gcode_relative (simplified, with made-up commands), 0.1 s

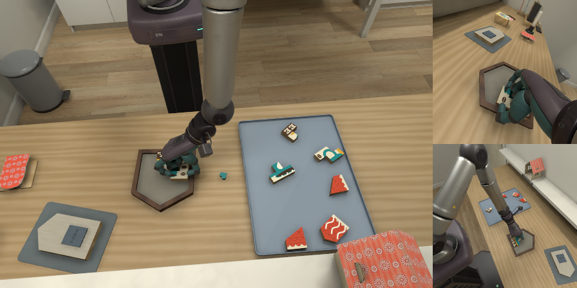R 461 -48 29, 26 -5 -96, -19 -98 0, 26, tips 16 18 107, 16 75 108, 6 45 63, -10 42 56, -22 42 51. Base. Camera 856 9 750, -55 7 -83, 19 98 -4

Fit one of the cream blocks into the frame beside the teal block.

G91 G1 X0.4 Y0.5 Z-2.4 A0.0 B0.0 C0.0 S11.4
